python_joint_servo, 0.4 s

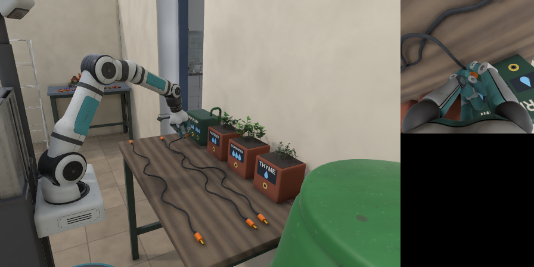R joints -28 25 90 -6 51 23, 628 274 856, 26 4 -97, 96 13 26, 21, tips 0 31 91, 10 -2 147, -7 -14 108, 2 -8 125, -10 -2 147. Torso joints 460. Base. Camera 95 -908 1338, 45 83 -34, 88 -47 2
arm.servo_j([-0.482, 0.428, 1.568, -0.110, 0.896, 0.402])
arm.gripper.move(0.021)
arm.move_thumb(0.000, 0.031, 0.091)
arm.move_index(0.010, -0.002, 0.147)
arm.move_middle(-0.007, -0.014, 0.108)
arm.move_ring(0.002, -0.008, 0.125)
arm.move_little(-0.010, -0.002, 0.147)
torso.move(0.460)
base.move(0.000, 0.000, 0.000)

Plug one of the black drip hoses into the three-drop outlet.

arm.servo_j([-0.458, 0.464, 1.535, -0.159, 0.919, 0.579])
arm.gripper.move(0.030)
arm.move_thumb(0.000, 0.028, 0.100)
arm.move_index(0.001, -0.001, 0.143)
arm.move_middle(-0.013, -0.017, 0.093)
arm.move_ring(0.011, -0.015, 0.108)
arm.move_little(-0.001, -0.002, 0.142)
